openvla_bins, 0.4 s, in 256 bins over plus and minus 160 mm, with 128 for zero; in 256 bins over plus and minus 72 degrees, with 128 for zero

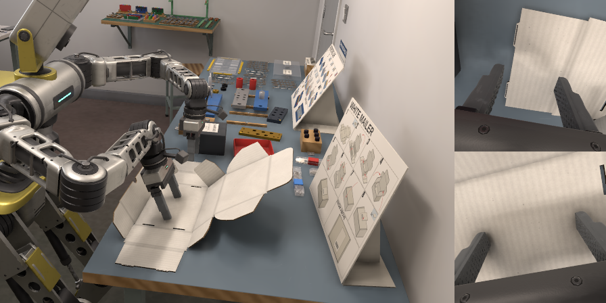R -148 139 1232, 29 89 36, -14 41 -90, 100. L -107 6 1461, -7 93 36, -14 35 -93, 60. Base. Camera 677, 7 -90 -43

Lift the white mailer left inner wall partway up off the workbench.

128 130 129 128 128 128 232 127 142 133 128 128 128 139 128 128 128
